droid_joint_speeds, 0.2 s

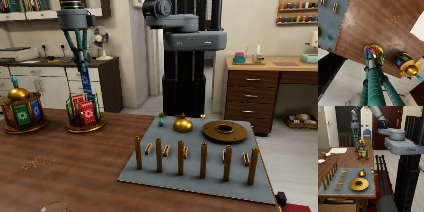R joints 51 -6 31 101 -15 56 -122, 426 -382 278, 0 1 -100, 88 -47 -1, 8. Torso joints 861. Base. Camera 1176 -21 430, -92 -10 -37, -9 100 -4

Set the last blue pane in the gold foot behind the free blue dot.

[0.34, 0.05, 0.40, -0.68, -0.08, 0.33, -0.99, 1.00, 0.000, 0.000, 0.000, 0.00]
